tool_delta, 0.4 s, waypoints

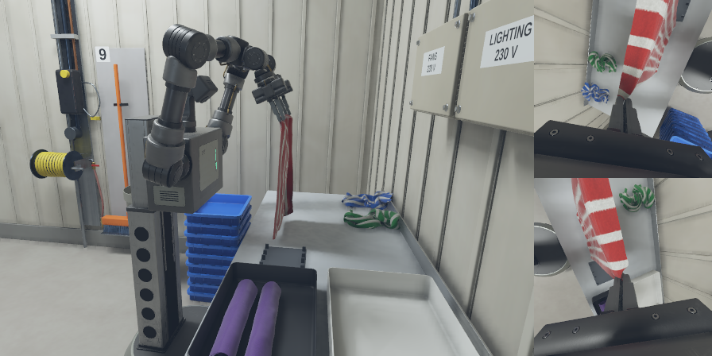R 50 92 1181, 42 91 -6, 90 -42 -13, 3. L 86 93 1423, 42 91 -6, -90 42 13, 2. Base. Camera 558, 0 25 97, 100 -1 0

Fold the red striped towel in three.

R501504502500500500502 L499496502500500500498 B500500501
